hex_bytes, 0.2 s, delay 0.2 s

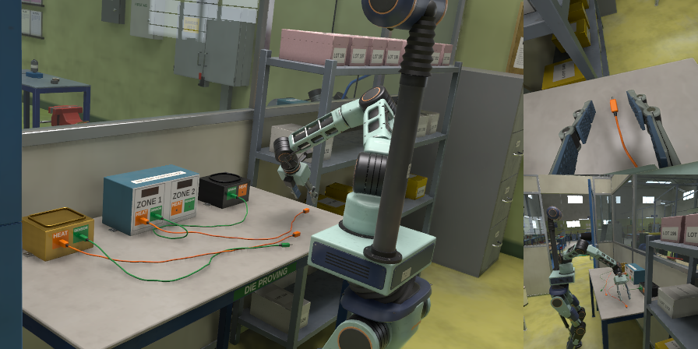R 230 622 2033, 39 71 58, 83 0 -56, 60. Base. Camera 1515, 3 27 96, 99 -11 0

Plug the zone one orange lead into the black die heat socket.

7FA804807800800800911800800800
